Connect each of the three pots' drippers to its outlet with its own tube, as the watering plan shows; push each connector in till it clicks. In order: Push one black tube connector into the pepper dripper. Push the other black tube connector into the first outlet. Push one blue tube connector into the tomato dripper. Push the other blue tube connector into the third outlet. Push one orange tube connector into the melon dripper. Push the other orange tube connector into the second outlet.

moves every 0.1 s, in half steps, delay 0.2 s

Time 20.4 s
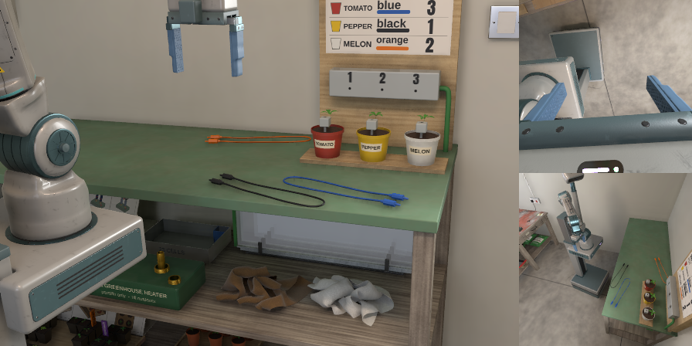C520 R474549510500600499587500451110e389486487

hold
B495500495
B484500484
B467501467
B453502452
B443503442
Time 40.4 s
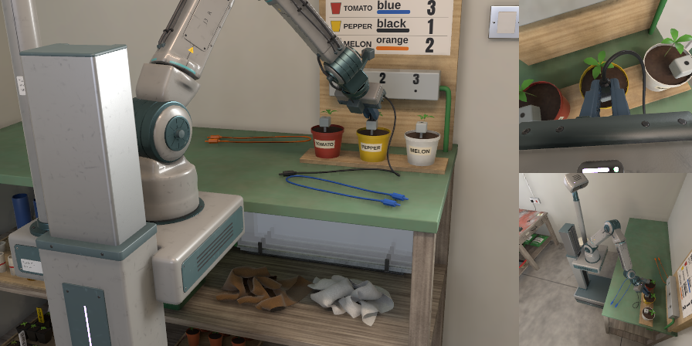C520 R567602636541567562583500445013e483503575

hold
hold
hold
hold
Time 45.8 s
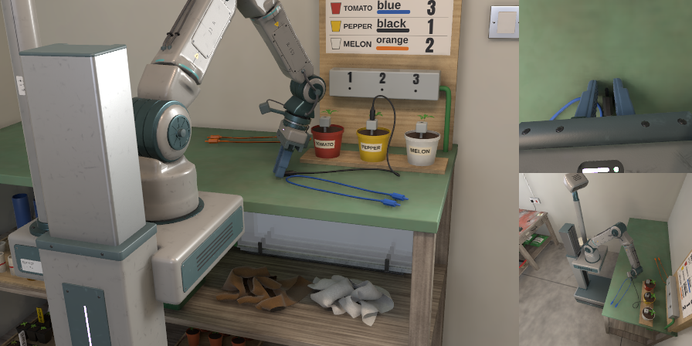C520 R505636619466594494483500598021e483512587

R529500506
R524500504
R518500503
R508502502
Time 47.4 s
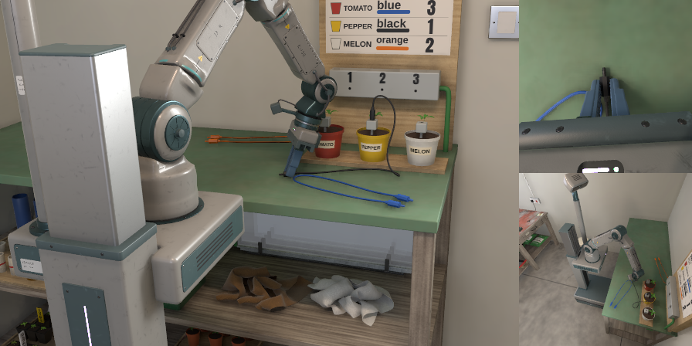C520 R512636620466594494483500599012e487514587

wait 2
R500498500
R500490500
R500474500
R500456500
R503442501499504498500
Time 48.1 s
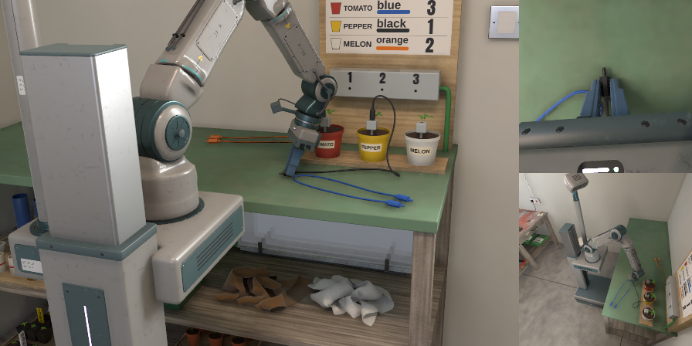C520 R512634620466594494483500599012e486513586

R507434500499512498500
R515426498497524495500
R524422497495538491500
R533418496494552487500e460462468
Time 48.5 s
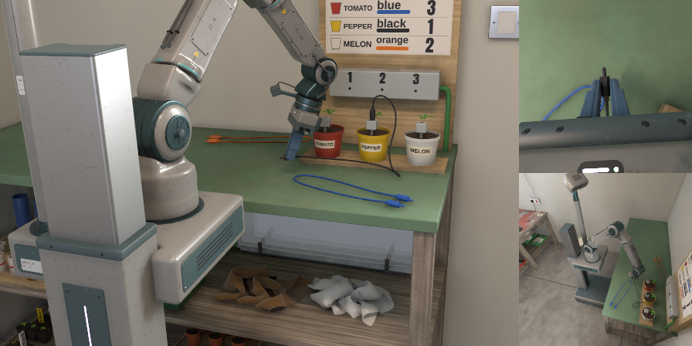C520 R513621620468594496491501600012e482506581

R537416496494560487500
R542414496494566487500
R544412495495568489500
R544412495498570489500
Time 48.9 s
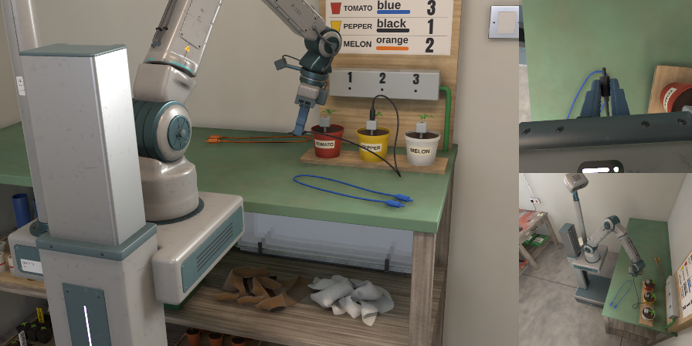C520 R519606619475597503525504597012e476501576

R542414496499568491500
R541422506501568495500
R542432519504570495500
R544450541505570497500
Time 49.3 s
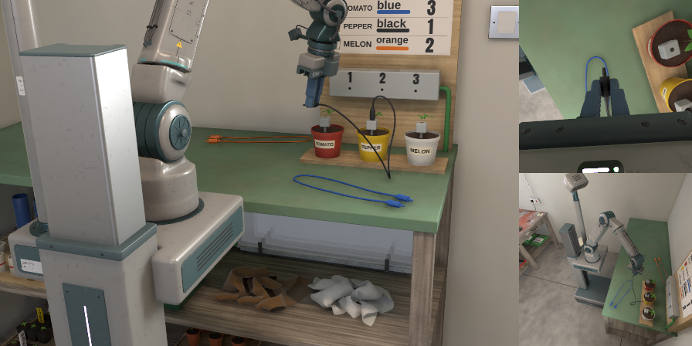C520 R529587618486598512571501570012e469494567

R543466558506568499500e494512529
R543484575509566499500
R542490584511566498500
R541492587513566502500
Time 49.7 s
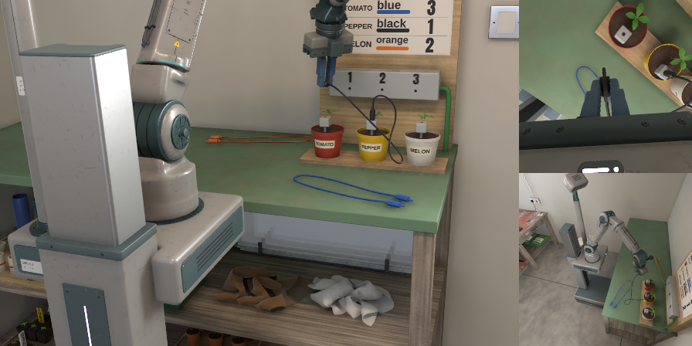C520 R537579629496598521595497530012e468496572

R542492589514566503500
R542498584514560503500
R535506577513552502500
R530522564510536501500
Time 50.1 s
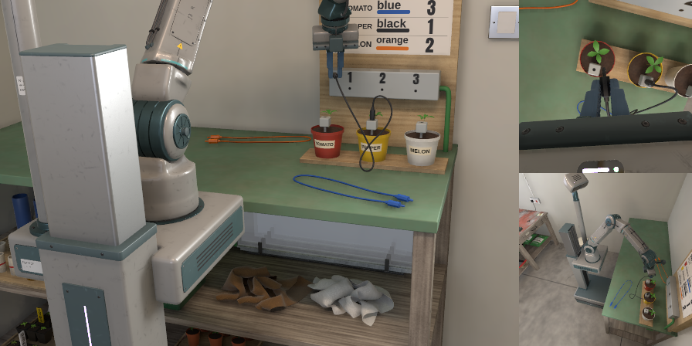C520 R546577646506596529599498485012e471502582

R522536552507524503500
R519546542
R515550536e515538536
R511550530502500499500
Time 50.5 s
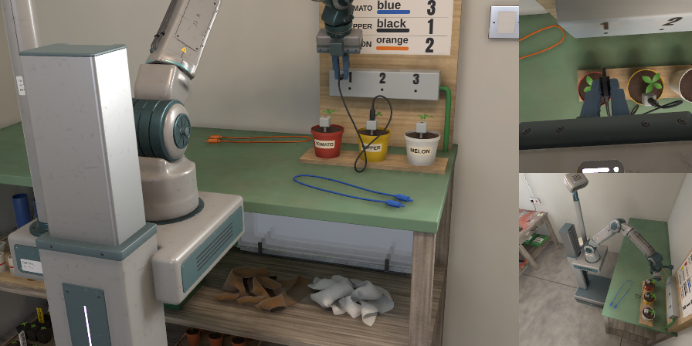C520 R551584658511594532594500467012e474510590

R508544528
R507532519
R505520511
hold
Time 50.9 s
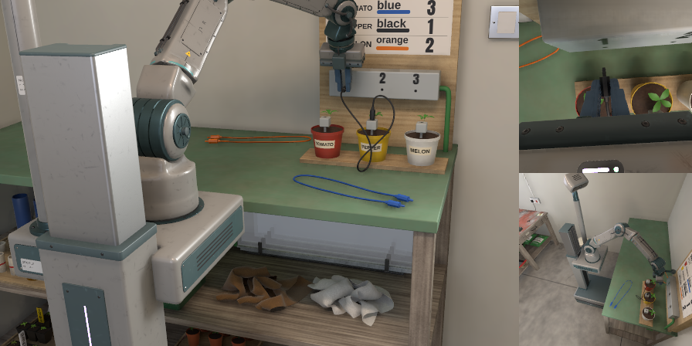C520 R553592663511594532594500467012e477516595

hold
hold
R503498505
R507498512
R510498517
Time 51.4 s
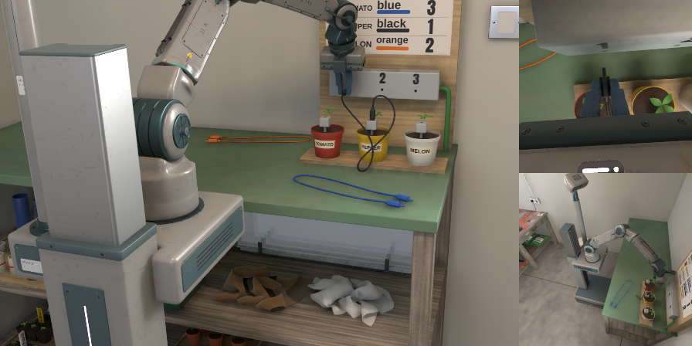C520 R553593664511594532594500467012e477517595

R509498518
R508498516
R506498513
R505500511
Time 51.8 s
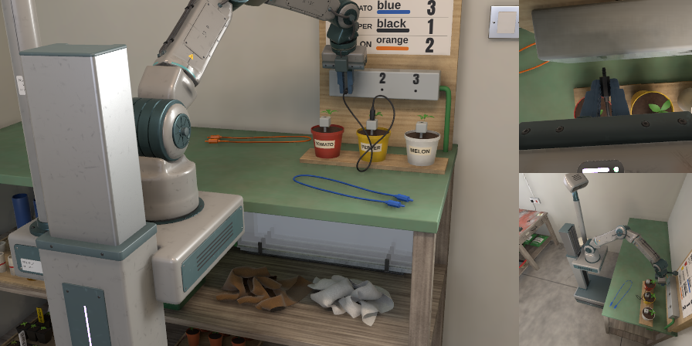C520 R555593667511594532594500467012e479520597

R502500508
hold
R499498503
hold
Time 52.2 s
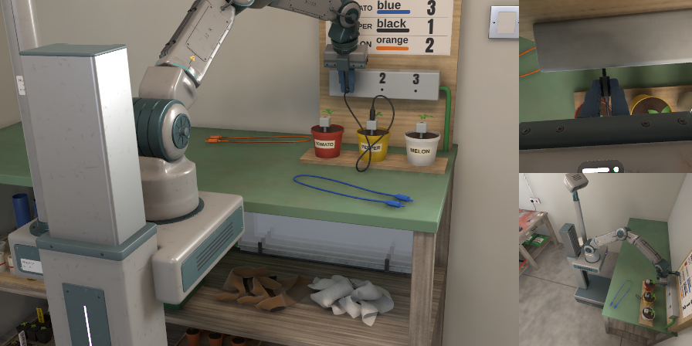C520 R556593669511594532594500467012e480522598

hold
R502498508
R504498514
R506500517
R506500517
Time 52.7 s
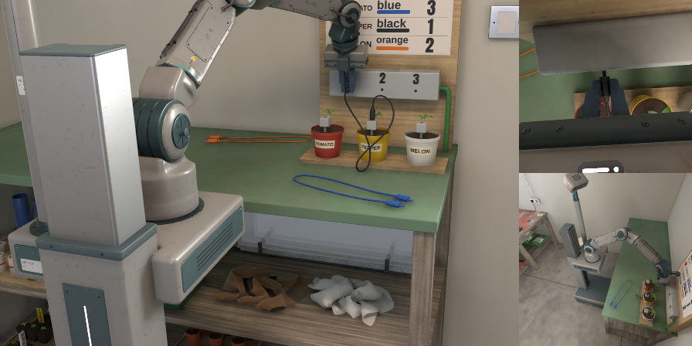C520 R556593670511594532594500467012e481523599

R505500516
hold
hold
R501500502
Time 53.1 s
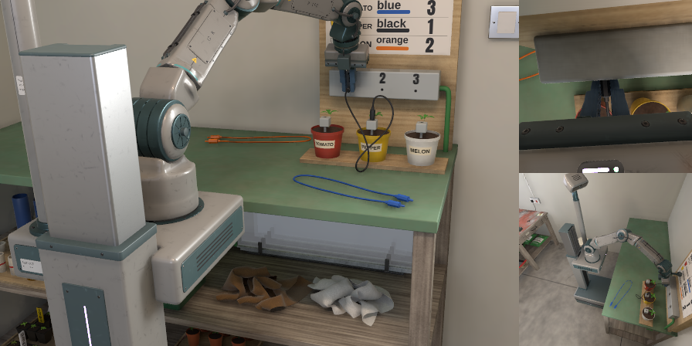C520 R556593671511594531594500467012e482524599

R498500497
hold
R498500497
hold
hold
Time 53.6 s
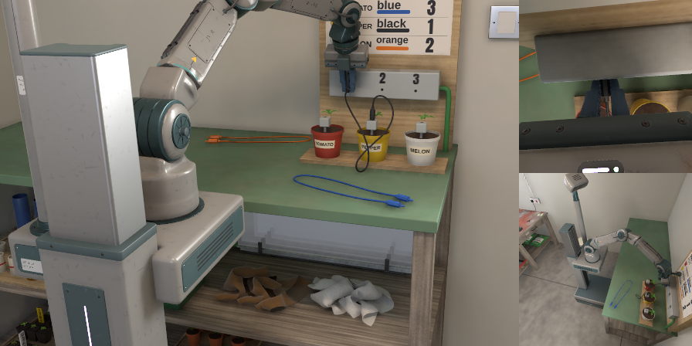C520 R556593671512594533594500467012e481523599

hold
R499498498498500501518
hold
R499496498
R501488497
R499476494
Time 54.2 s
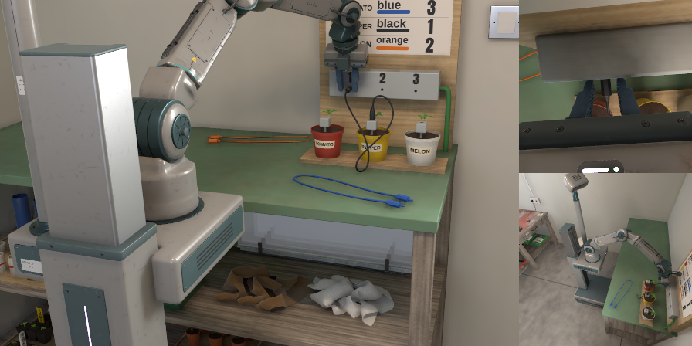C520 R556593671511594532594500467030e481523599

R494458483499498498500
R489446470498496497500
R481442446491488494500
R476446421484480489500
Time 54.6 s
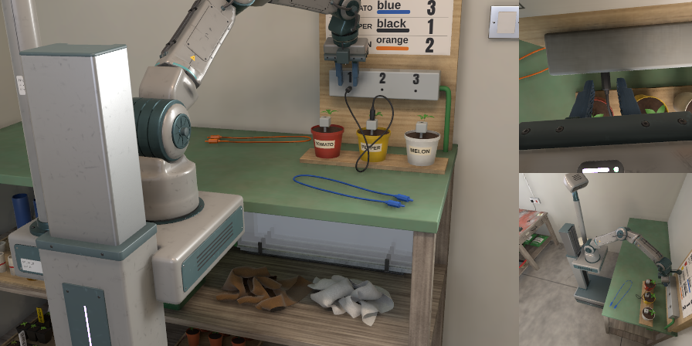C520 R555585668512594532595499468030e479519596

R468454393474472481500e434430453
R463464373468464475500e422426445
R465480362464460475500e428432439
R480496360462458476500e444442438
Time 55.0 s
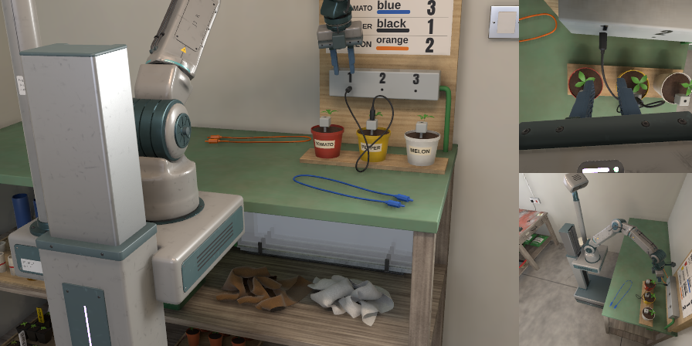C520 R549576649519596520598484486030e468505587

R501518363460458477500
R517538370458458481500
R531556371456460482500
R543568371456460482500
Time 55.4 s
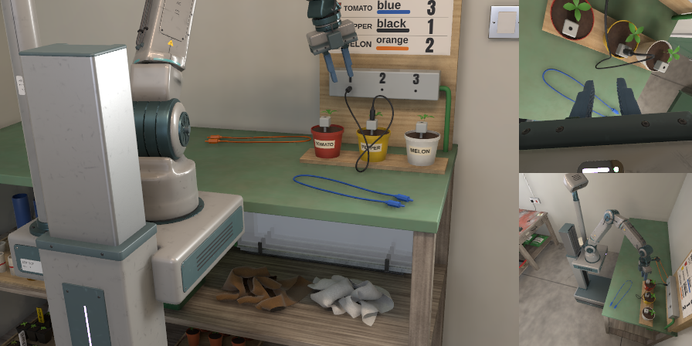C520 R547577625529596505594471516030e460497578

R545572370456460485500
R547570369452460487500
R547570369452462490500e518524534
R546570371451464492500
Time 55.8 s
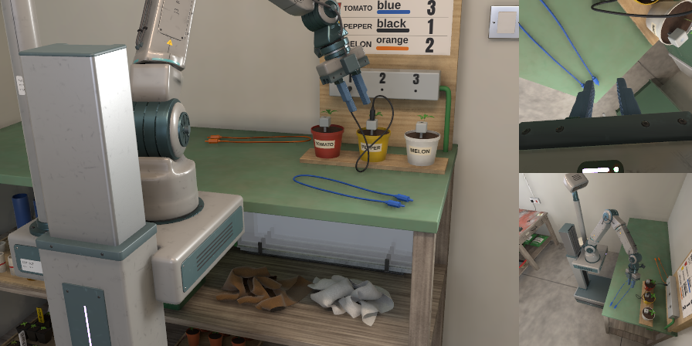C520 R556592596541590484580473553030e461496576

R542570376454466493500
R541570386456468494500
R533570408465474496500
R523572434475482497500
